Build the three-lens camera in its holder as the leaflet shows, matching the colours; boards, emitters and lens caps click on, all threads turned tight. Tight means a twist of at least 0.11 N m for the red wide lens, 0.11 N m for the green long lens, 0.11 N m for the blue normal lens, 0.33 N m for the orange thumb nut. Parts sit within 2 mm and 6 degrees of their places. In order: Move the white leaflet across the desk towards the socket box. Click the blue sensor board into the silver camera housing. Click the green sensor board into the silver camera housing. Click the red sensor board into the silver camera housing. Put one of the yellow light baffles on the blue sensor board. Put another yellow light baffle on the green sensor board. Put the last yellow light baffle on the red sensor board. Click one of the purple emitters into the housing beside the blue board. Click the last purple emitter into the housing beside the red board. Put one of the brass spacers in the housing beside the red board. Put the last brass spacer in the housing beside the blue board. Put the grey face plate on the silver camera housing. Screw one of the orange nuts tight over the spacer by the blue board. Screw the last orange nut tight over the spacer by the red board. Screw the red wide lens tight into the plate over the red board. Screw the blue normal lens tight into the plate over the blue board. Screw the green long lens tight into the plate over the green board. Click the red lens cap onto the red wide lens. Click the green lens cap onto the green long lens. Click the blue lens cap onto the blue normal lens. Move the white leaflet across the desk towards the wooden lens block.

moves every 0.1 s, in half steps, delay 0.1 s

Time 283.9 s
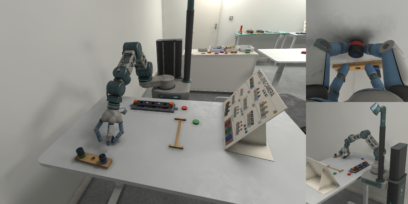C532 R435638380477588459531467411053t500467658i529500658m500539658r461500658e466550470

hold
hold
R500498500t500501500i498500499
R500496500t500501500i499500500
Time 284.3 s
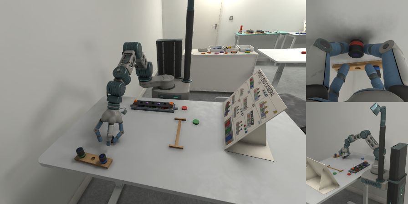C532 R435638380477588459531467411053t500467658i529500658m500539658r461500658e466550470

R500496500t500499500i501500500m500501500r499500500
R500492500t500497500i502500500m500504500r496500500
R500480500t500495499i504500499m500506500r494500500
R500464500t500493500i513500499m500504500r496500500
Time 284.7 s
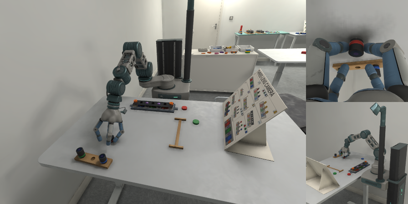C532 R435636380477588459531467411060t500463658i532500659m500542658r458500658e466549471

R500456500t500495500i511500499m500499500r500500499
R500454500i507500499r502500500
R500464500i501500500
R500476500
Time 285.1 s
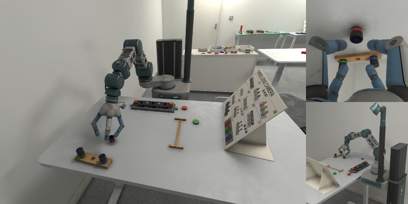C532 R435627380477588459531467411065t500458658i542500658m500542658r458500657e467547472

R501490498i499500500
hold
R500500500
hold
Rt500507500i495500500m500494500r506500500
R500500500505492504500t500511500
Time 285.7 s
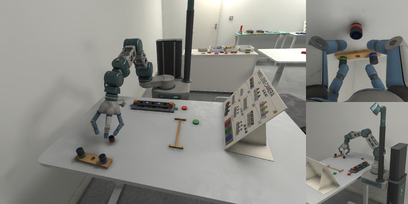C532 R435625380477588459531467411064t500458658i541500658m500542658r459500658e467546473

R500500500510482506500t500506500i495500500m500494500r506500500
R502500501515472506500t500504500i495500500m500494500r506500500e493514491
R501502503520462508500t500502500i495500500m500495500r505500500
R500502504522456509500t500504499i496500499m500496499r504500499
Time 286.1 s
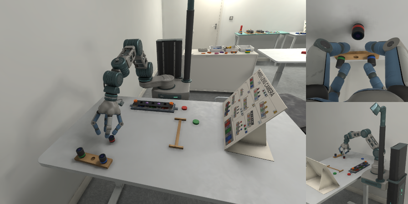C532 R435625380478590463543474413049t500467658i535500658m500535658r466500658e467547472

R501502503525452508500t500508497i490500496m500489496r510500496
R501502503525450508500t500499500i498500500m500499500r501500500
R501500503523450507500t500497501
R501502503522450505500i503500502r496500502
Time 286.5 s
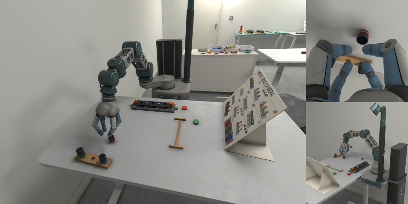C532 R435626381484595472572492431035t500473656i528500656m500527656r473500656e466549467

R501502503521448502500
R501502503521448502500
R501502503519448501500
R501502503518448499500
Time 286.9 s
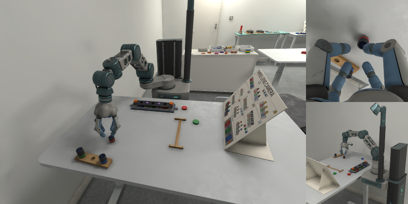C532 R435626382490598482593503462042t500469657i531500657m500530658r469500658e464552462

R500502504518448499500
R501502503516450498500
R504502502515454495500
R501502503512462496500
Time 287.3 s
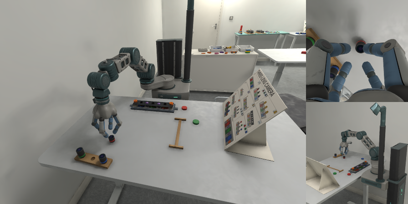C532 R436627383496600492600504501043t500469657i531500657m500530658r469500658e463555456

R499502502510470498500
R501500503505478498500
R500500500503488497500
hold
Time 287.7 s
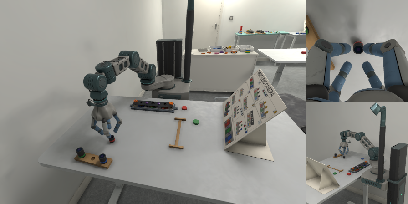C532 R436627384499600499597501525043t500469657i531500657m500530658r469500658e462558452

R501500498500498500500
hold
hold
hold
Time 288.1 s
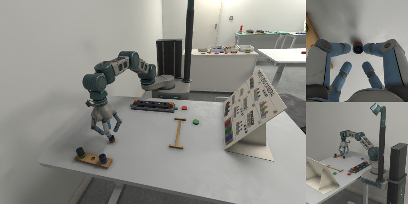C532 R436627384500600500596500527043t500469657i531500657m500530658r469500658e462558452

hold
R501518503
R500534504e494512504
R500544504
